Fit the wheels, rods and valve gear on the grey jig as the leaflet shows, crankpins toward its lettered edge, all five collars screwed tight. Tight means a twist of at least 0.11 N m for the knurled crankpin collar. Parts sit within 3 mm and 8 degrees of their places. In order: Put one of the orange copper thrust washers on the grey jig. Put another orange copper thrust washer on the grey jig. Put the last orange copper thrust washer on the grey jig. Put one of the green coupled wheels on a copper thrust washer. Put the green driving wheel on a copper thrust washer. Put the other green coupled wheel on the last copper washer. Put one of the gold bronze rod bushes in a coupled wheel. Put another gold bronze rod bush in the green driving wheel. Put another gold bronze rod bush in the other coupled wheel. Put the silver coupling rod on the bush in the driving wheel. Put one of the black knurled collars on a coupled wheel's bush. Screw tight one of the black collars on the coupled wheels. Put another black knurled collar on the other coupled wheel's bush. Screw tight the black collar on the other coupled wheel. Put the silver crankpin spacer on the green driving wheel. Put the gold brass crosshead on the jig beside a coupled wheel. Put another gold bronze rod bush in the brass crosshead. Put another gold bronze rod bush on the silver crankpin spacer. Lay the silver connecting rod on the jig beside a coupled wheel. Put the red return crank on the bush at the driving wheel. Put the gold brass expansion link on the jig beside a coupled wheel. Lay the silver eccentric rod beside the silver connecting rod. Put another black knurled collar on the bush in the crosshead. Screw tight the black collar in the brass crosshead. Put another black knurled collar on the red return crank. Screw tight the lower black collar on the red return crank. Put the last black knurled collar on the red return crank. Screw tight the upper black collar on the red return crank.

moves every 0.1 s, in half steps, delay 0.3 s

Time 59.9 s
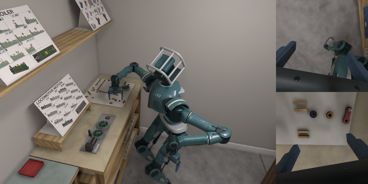C532 R456758634498600500600502502104e504704693 L555769456500600500429500570110e630706462

R538500630501486498500
R538500630501486498500
R537500624502488501500
R535500617502490501500e573492491
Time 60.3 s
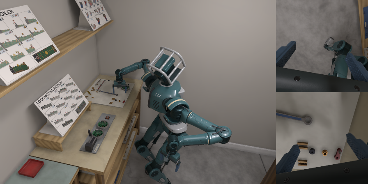C532 R464758661499600499599501512104e530698698 L555769456500600500429500571110e630705462

R530502603500492500500e550498491
R526502590500494500500e533498492
R520504574e526498495
R516508556502498499500
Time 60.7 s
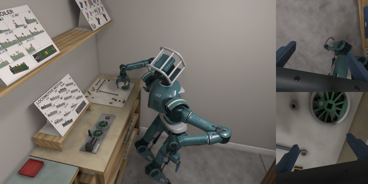C532 R470759683499600500598501519104e543696697 L555769456500600500429500570110e630705462

R510516534
R506520516
R501514504
R500506500
